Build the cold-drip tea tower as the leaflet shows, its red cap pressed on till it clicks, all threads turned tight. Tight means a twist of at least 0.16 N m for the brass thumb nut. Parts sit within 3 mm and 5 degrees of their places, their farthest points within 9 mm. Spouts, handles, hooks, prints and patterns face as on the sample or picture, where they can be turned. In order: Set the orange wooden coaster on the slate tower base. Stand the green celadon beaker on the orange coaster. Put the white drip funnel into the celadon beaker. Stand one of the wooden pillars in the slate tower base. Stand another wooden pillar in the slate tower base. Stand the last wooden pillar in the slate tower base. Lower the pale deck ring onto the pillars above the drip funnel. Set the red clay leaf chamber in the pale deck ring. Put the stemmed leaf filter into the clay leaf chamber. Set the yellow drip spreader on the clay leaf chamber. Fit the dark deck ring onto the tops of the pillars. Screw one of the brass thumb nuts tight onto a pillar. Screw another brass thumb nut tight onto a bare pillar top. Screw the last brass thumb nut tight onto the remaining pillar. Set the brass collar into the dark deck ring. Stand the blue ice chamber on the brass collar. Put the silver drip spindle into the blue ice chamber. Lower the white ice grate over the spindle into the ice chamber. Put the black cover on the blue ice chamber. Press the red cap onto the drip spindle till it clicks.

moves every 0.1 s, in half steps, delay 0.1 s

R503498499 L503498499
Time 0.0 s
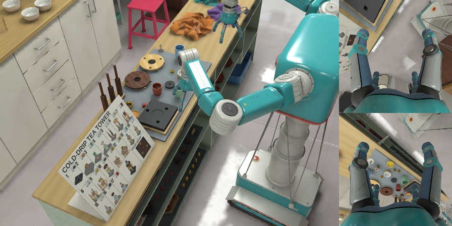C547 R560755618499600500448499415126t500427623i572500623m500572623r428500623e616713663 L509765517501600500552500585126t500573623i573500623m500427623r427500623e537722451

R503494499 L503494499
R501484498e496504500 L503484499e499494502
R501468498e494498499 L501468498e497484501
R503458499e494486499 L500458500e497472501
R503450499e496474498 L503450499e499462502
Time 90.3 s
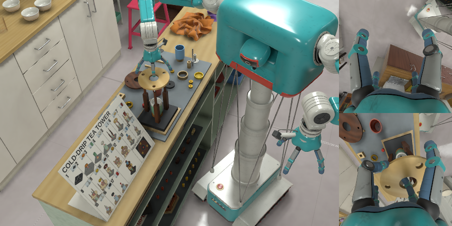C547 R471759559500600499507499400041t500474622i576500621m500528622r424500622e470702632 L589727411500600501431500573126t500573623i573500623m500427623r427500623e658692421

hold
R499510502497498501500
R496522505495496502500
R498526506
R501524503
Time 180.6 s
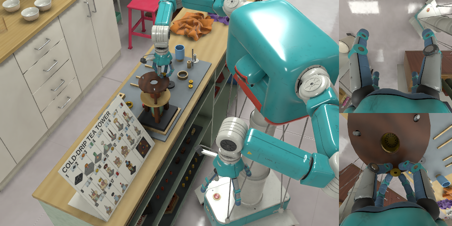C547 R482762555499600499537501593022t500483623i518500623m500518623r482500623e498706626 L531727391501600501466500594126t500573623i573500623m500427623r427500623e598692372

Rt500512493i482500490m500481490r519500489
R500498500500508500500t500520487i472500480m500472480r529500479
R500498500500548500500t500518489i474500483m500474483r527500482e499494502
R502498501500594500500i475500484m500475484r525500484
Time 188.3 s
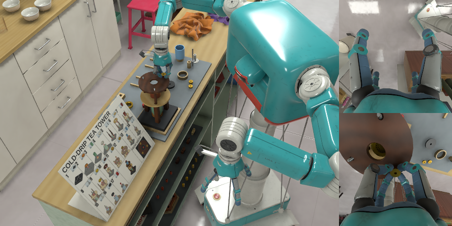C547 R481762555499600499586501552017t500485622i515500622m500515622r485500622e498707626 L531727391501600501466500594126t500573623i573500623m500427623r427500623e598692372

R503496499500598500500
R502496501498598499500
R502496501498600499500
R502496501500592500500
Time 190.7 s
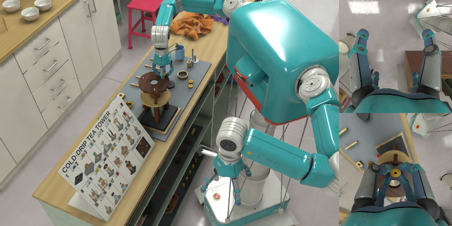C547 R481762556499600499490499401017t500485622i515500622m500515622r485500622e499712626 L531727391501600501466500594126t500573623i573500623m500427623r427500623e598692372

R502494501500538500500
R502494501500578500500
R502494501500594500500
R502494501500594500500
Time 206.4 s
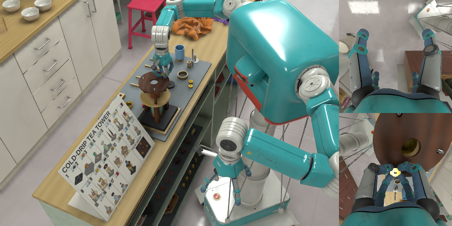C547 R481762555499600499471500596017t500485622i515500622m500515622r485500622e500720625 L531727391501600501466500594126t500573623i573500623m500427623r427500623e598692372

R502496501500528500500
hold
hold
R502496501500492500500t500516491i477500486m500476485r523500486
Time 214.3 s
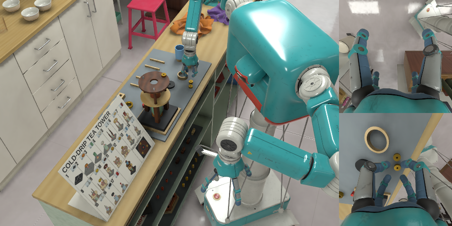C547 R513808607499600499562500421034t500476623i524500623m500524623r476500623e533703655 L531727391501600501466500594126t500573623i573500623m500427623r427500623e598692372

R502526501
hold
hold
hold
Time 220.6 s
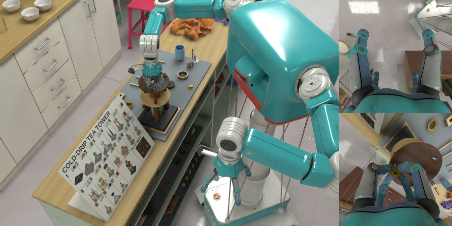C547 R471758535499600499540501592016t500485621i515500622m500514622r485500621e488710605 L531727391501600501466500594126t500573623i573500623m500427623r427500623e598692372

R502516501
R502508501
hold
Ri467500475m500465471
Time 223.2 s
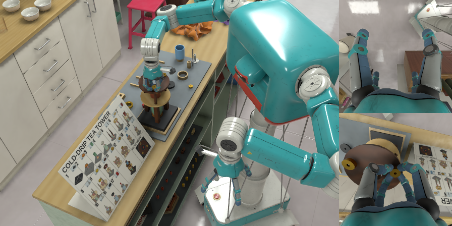C547 R471762534499600498408498460016t500485621i515500621m500514621r485500621e490720604 L531727391501600501466500594126t500573623i573500623m500427623r427500623e598692372

R504502502500622500500e499494502
R504502502500622500500t500525483m500464470
R501502503501622498500e501504498
R501502503501624498500e499498502
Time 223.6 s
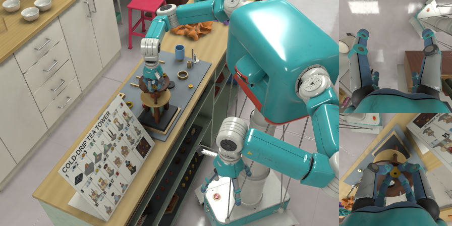C547 R471762534498600499411499546016t500485621i515500621m500514621r485500621e490720604 L531727391501600501466500594126t500573623i573500623m500427623r427500623e598692372

R502502501500624500500
R502502501500614500500
R502502501500572500500
R502502501500528500500
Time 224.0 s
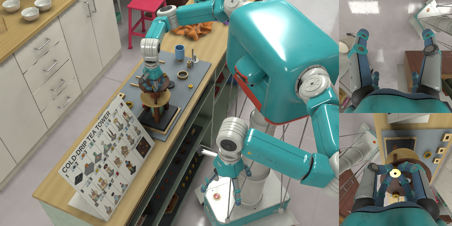C547 R471762534499600499478501597016t500485621i515500621m500514621r485500621e490721603 L531727391501600501466500594126t500573623i573500623m500427623r427500623e598692372

hold
hold
R502502501500494500500t500519488i474500483m500471479r525500484
R502500501500478500500t500507497i490500496m500489495r510500496
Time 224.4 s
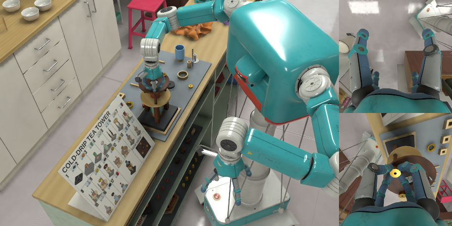C547 R471762534499600499490501599016t500485621i515500621m500514621r485500621e490722603 L531727391501600501466500594126t500573623i573500623m500427623r427500623e598692372

R502498501501440498500t500499500i501500500m500501500r499500500e496484505
R502496501500402500500t500498500i502500500m500502500r498500500
R502494501500384500500t500497500i502500500m500502500r497500500
R502492501500380500500
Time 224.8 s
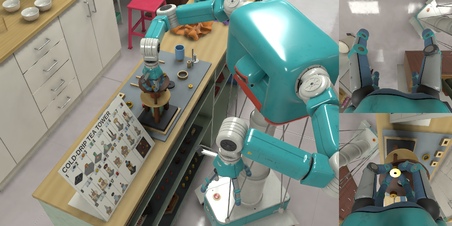C547 R471761534499600499442500581022t500482622i517500622m500517622r482500622e489718604 L531727391501600501466500594126t500573623i573500623m500427623r427500623e598692372

R502494501500380500500i501500499
R502496501499380502500t500500499
R502496501499380502500t500500499i502500500m500503500r499500500
R502496501500380500500t500499500
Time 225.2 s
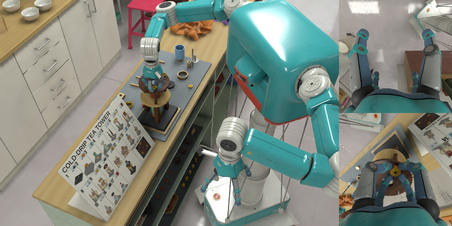C547 R471761534499600499402499518024t500481622i518500622m500518622r481500622e489716605 L531727391501600501466500594126t500573623i573500623m500427623r427500623e598692372

R502498501502380501500i503500501m500503500r498500500
R500498500502380501500t500498502m500503501r498500501
R502496501500380500500t500498501i503500501r498500501
R502496501500380500500t500498501m500502501r498500501e498480506
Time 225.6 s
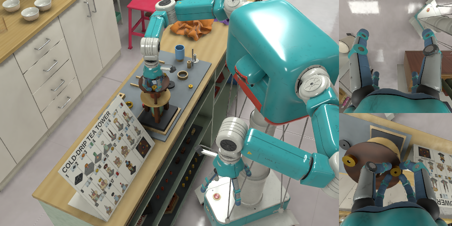C547 R471761534499600499424498435028t500480622i521500622m500520622r480500622e488713605 L531727391501600501466500594126t500573623i573500623m500427623r427500623e598692372

R502498501500380500500
R500498500499380502500
R502498501500380500500
R502496501500380500500
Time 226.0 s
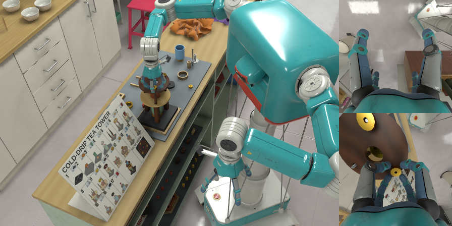C547 R471761534499600498512498401031t500478623i522500623m500522623r478500623e488710605 L531727391501600501466500594126t500573623i573500623m500427623r427500623e598692372

R502496501500380500500
R502498501499380502500
R502498501499380502500
R502498501502380501500
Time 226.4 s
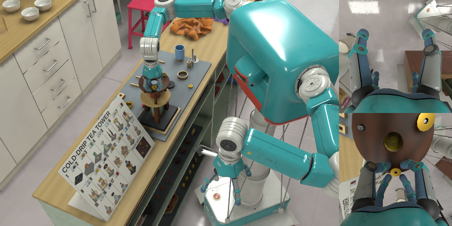C547 R471761534500600498578499437031t500478623i522500623m500522623r478500623e488709606 L531727391501600501466500594126t500573623i573500623m500427623r427500623e598692372

R502496501502380501500
R502496501500380500500
R502498501500380500500
R502498501499380502500
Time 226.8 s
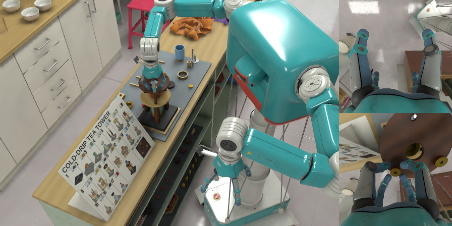C547 R471761534500600499598500520031t500478623i522500623m500522623r478500623e487707605 L531727391501600501466500594126t500573623i573500623m500427623r427500623e598692372

R502496501499380502500
R501496503500388500500
R502498501500428500500
R500498500500474500500
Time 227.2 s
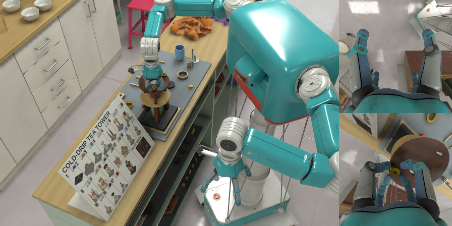C547 R471761534499600499548501588031t500478623i522500623m500522623r478500623e487706605 L531727391501600501466500594126t500573623i573500623m500427623r427500623e598692372

hold
hold
Rt500504500i496500500m500496500r504500500
Ri495500500m500495500
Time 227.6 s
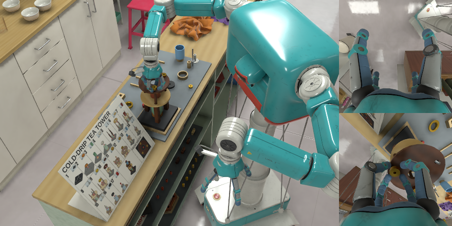C547 R471761534499600499538501593031t500478623i522500623m500522623r478500623e487706605 L531727391501600501466500594126t500573623i573500623m500427623r427500623e598692372

Rt500504500m500495500r505500500
Rt500501500i499500500m500498500r501500500
Rt500507497i490500495m500489495r511500495
Rt500513493i481500489m500481489r520500489
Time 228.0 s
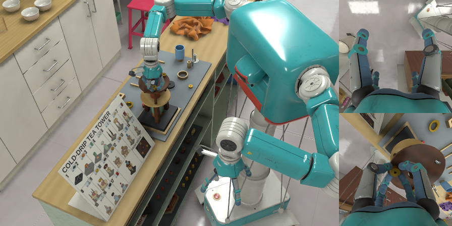C547 R471761534499600499538501592022t500482623i518500623m500518623r482500623e487706605 L531727391501600501466500594126t500573623i573500623m500427623r427500623e598692372

R502498501500508500500t500509496i486500494m500486493r514500493e499492502
R502496501500548500500t500510495i486500493m500485492r516500492
R502496501500594500500t500512494i484500492m500483491r518500491
R502498501500616500500
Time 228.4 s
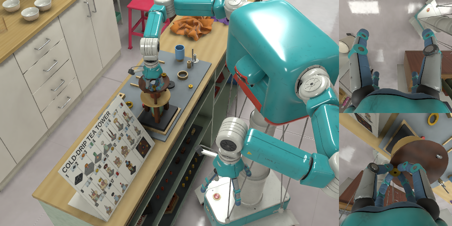C547 R471761534499600499559501581018t500484622i515500622m500515622r484500622e487705605 L531727391501600501466500594126t500573623i573500623m500427623r427500623e598692372

R502498501500620500500r517500491
R503496499500622500500t500511494m500484491
R502498501500622500500
R502498501500622500500
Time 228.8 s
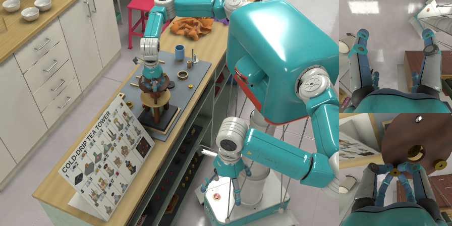C547 R471761534499600499600500494018t500484622i515500621m500515622r484500622e487707605 L531727391501600501466500594126t500573623i573500623m500427623r427500623e598692372

R502496501500620500500t500510495i486500493m500485492r516500492
R502498501500620500500
R502498501500622500500e501504498
R502498501500622500500
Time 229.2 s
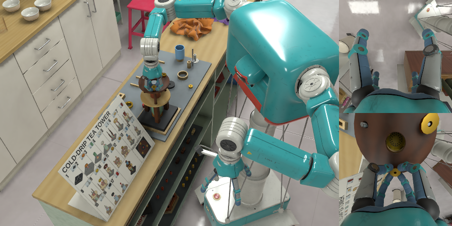C547 R471761534499600499567500426018t500484622i515500622m500515622r484500622e488709605 L531727391501600501466500594126t500573623i573500623m500427623r427500623e598692372

R502498501498620499500
R502498501498620499500
R502498501500622500500
R502498501500622500500
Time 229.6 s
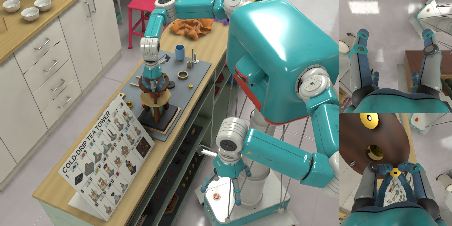C547 R471761534499600498485498401018t500484622i515500622m500515622r484500622e488711606 L531727391501600501466500594126t500573623i573500623m500427623r427500623e598692372

R502498501500622500500
R502498501500620500500e501508498
R502498501500622500500
R502498501498622499500
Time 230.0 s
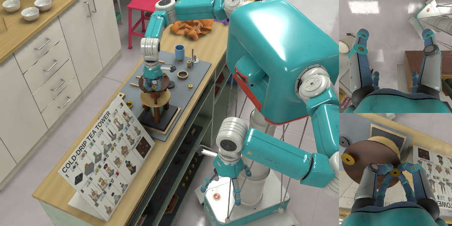C547 R471761534499600499414498449018t500484622i515500622m500515622r484500622e488713605 L531727391501600501466500594126t500573623i573500623m500427623r427500623e598692372

R502498501498620499500t500511495i485500492m500484492r517500491
R502498501500622500500t500510495i486500493m500486493r516500492
R502498501500622500500
R503498499500622500500r515500492e502512496
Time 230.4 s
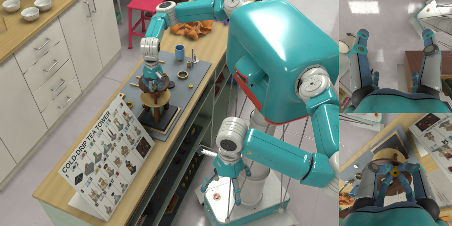C547 R471761534499600499411499546018t500484622i515500622m500515622r484500622e489717604 L531727391501600501466500594126t500573623i573500623m500427623r427500623e598692372

R503498499500620500500t500511494i484500491m500483491r518500490
R502498501500620500500t500510495i487500493m500486493r515500492
R502498501500614500500
R502498501500572500500
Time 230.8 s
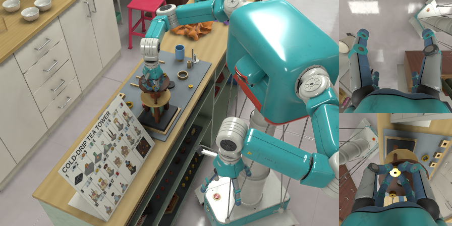C547 R471761534499600499477500597018t500484622i515500621m500515622r484500622e490721603 L531727391501600501466500594126t500573623i573500623m500427623r427500623e598692372

hold
R502498501500504500500
hold
Rt500507496i490500495m500489495r512500494
R502498501500492500500t500502499i496500499m500496499r504500499
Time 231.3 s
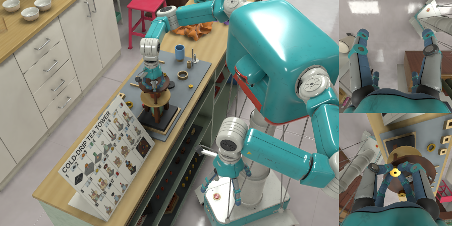C547 R471761534499600499489501599018t500484622i515500621m500515622r484500622e490721603 L531727391501600501466500594126t500573623i573500623m500427623r427500623e598692372

R502498501500478500500t500499500i501500500m500501500r499500500
R502498501500440500500t500498500i502500500m500502500r498500500
R502498501499402502500t500497500i503500500m500503500r497500500
R502496501499384502500
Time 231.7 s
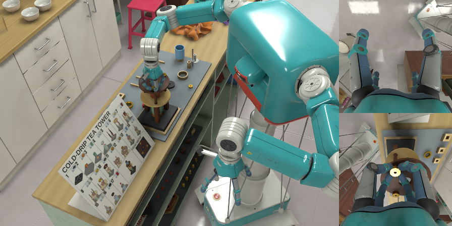C547 R471761534499600499459500591022t500482622i517500622m500517622r482500622e490720603 L531727391501600501466500594126t500573623i573500623m500427623r427500623e598692372

R502496501500382500500i502500500m500502500r498500500
R500496500500380500500m500502500e495478502
R500496500500380500500t500498500i502500500m500503500r498500500
R502496501500380500500t500498501i503500501
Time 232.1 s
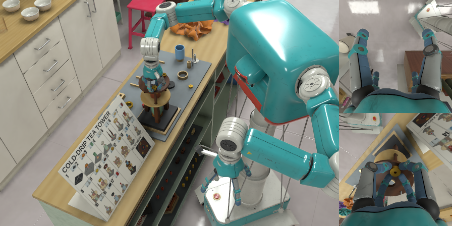C547 R471761534499600499404499527026t500480622i519500622m500520622r480500622e489717604 L531727391501600501466500594126t500573623i573500623m500427623r427500623e598692372

R502498501500380500500t500498501r498500501
R500498500499380502500m500502501
R500498500499380502500t500499500
R502496501500380500500i501500500r499500500
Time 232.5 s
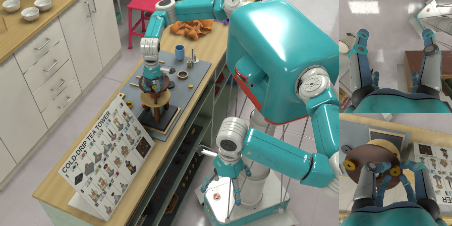C547 R471761534499600498425498434031t500478623i522500623m500522623r478500623e488713605 L531727391501600501466500594126t500573623i573500623m500427623r427500623e598692372

R502496501502380501500
R502498501502382501500
R502498501500380500500
R502496501500380500500
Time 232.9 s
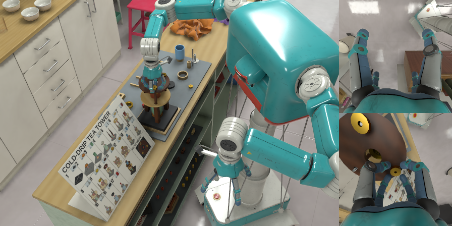C547 R471761534499600499491499400032t500477623i522500623m500523623r477500623e488712605 L531727391501600501466500594126t500573623i573500623m500427623r427500623e598692372

R501498503500380500500e498484504
R502498501500380500500
R502496501499380502500
R502496501499380502500
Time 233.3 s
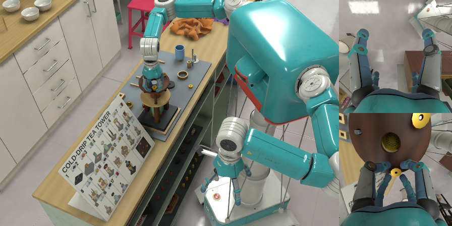C547 R471761534500600499571499430032t500477623i522500623m500523623r477500623e487709605 L531727391501600501466500594126t500573623i573500623m500427623r427500623e598692372

R502496501500380500500
R500498500502380501500
R500498500500380500500
R502498501500380500500
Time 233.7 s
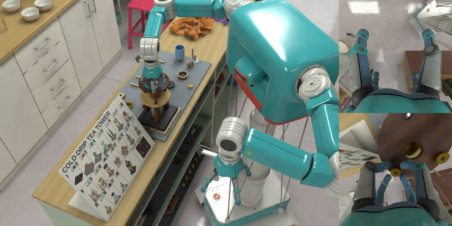C547 R471761534500600499599501511032t500477623i522500623m500523623r477500623e487707605 L531727391501600501466500594126t500573623i573500623m500427623r427500623e598692372

R504496502499382502500
R502496501499380502500
R502498501500388500500
R502498501500428500500
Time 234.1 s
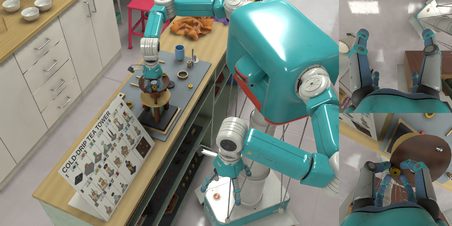C547 R471761534500600499548501588032t500477623i522500623m500523623r477500623e487706605 L531727391501600501466500594126t500573623i573500623m500427623r427500623e598692372

hold
hold
hold
Rt500504500i496500500m500494500r505500500
hold
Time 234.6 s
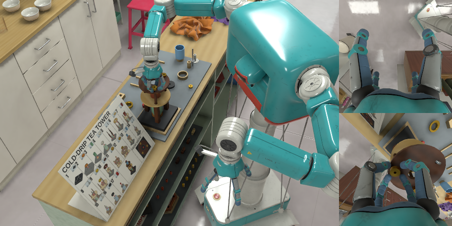C547 R471761534499600499537501593032t500477623i522500623m500523623r477500623e487706605 L531727391501600501466500594126t500573623i573500623m500427623r427500623e598692372

Rt500504500i496500500m500494500r505500500
Rt500504500i496500500r504500499
Rt500506498i491500497m500490496r510500496
Rt500512494i483500491m500481489r518500490
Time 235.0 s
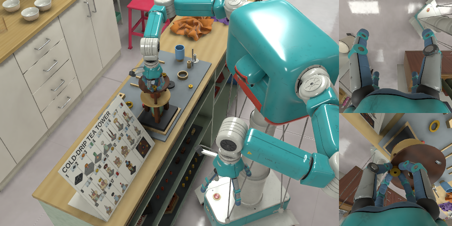C547 R471761534499600499537501593022t500482623i518500623m500517624r482500623e487706605 L531727391501600501466500594126t500573623i573500623m500427623r427500623e598692372

Rt500510494i486500492m500483490r516500491
Rt500508496i489500494m500486493r514500493
R502496501500526500500r513500494e499494497
R502496501500574500500t500509496i488500494m500486493r514500493
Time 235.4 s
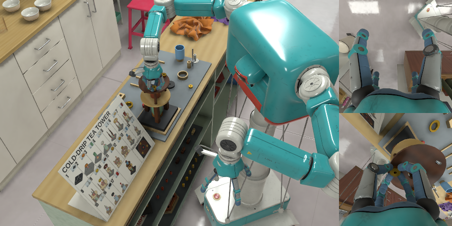C547 R471761534499600499539501592018t500484622i516500622m500515622r484500622e487706605 L531727391501600501466500594126t500573623i573500623m500427623r427500623e598692372

R500496500500608500500t500509495i487500493m500485492
R502498501500618500500
R502498501500620500500
R502496501500622500500
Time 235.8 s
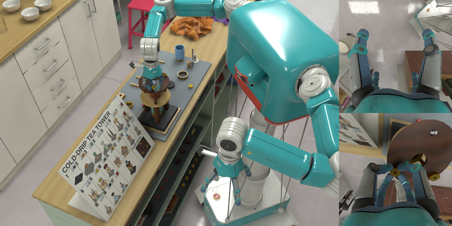C547 R471761534499600499592501539018t500484622i515500622m500515623r484500622e487706605 L531727391501600501466500594126t500573623i573500623m500427623r427500623e598692372

R502496501500622500500t500510495i487500493m500484491r516500492
R502496501500622500500i486500493e500504500
R502498501500622500500r517500491
R502496501500622500500
